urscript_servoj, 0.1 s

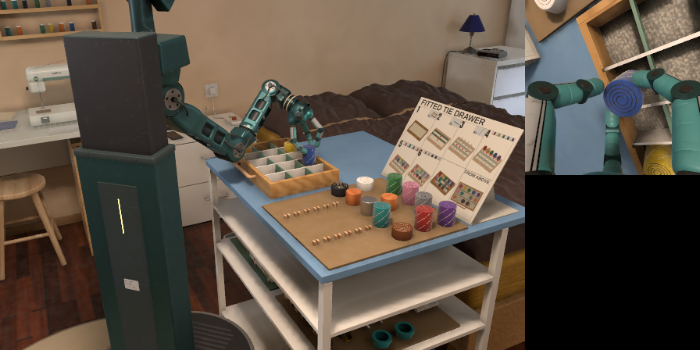R joints 22 43 89 -65 -99 -132, 490 -335 111, -9 -41 -91, 18 89 -42, 41, tips 0 -20 148, 29 17 152, -29 17 152. Torso joints 501. Base. Camera -1150 -758 724, 86 32 -39, 34 -94 -3
servoj([0.3805, 0.7440, 1.5505, -1.1261, -1.7290, -2.3036])
rq_move(184)
set_thumb([0.000, -0.020, 0.148])
set_index([0.029, 0.017, 0.152])
set_middle([-0.029, 0.017, 0.152])
set_torso([0.501])
set_base([0.000, 0.000, 0.0000])

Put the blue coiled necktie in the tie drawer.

servoj([0.3807, 0.7095, 1.5306, -1.1183, -1.7046, -2.2539])
rq_move(208)
set_thumb([0.000, -0.020, 0.147])
set_index([0.012, 0.007, 0.145])
set_middle([-0.011, 0.007, 0.145])
set_base([0.000, 0.000, 0.0002])
